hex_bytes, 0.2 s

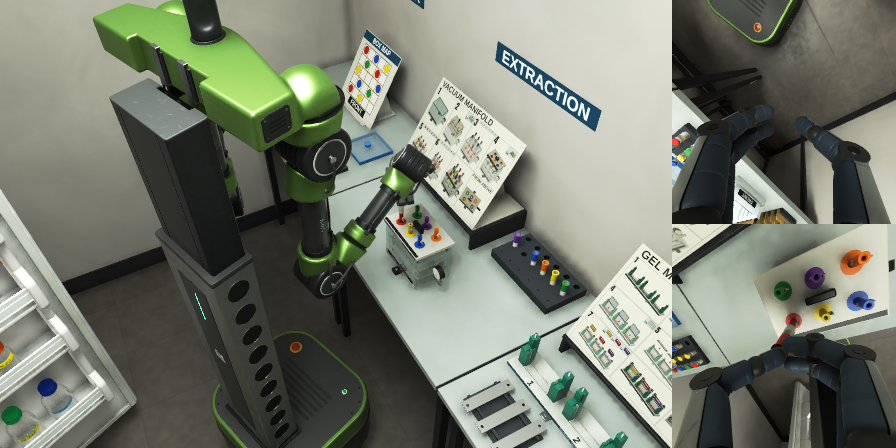R 104 1104 1191, -2 98 17, 16 17 -97, 0, tips 0 -7 127, 12 7 129, -12 7 129. L -496 1202 1508, 13 99 -4, -95 14 27, 22, tips 0 20 146, 12 -19 146, -12 -18 146. Base. Camera 2148, -5 71 70, 100 7 0

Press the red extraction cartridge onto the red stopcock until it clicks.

802803811800800800F8980080080080081380E800800800800800800800800800D2C800800800800800800800800800800800800
